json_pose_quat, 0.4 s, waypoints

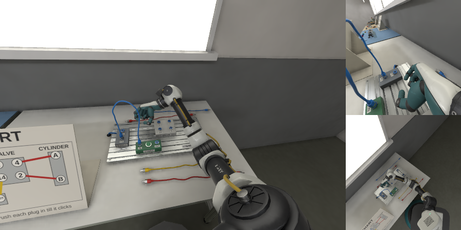R 561 -277 89, -24 64 -73, 95 31 -4, 17, tips 17 25 106, 17 70 108, 6 43 74, -10 40 66, -22 40 59. Base. Head -41 36. Camera 112 -62 565, 55 -53 -65, -65 -76 7
{"arm": {"position": [0.561, -0.277, 0.089], "rotation": [0.307, -0.551, -0.750, -0.199], "gripper": 0.017, "thumb": [0.017, 0.025, 0.106], "index": [0.017, 0.070, 0.108], "middle": [0.006, 0.043, 0.074], "ring": [-0.010, 0.040, 0.066], "little": [-0.022, 0.040, 0.059]}, "base": [0.000, 0.000, 0.000], "head": [-0.715, 0.620]}

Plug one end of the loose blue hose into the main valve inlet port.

{"arm": {"position": [0.652, -0.325, 0.075], "rotation": [0.199, -0.737, -0.618, -0.188], "thumb": [0.018, 0.024, 0.106], "middle": [0.006, 0.044, 0.074], "little": [-0.021, 0.040, 0.058]}}
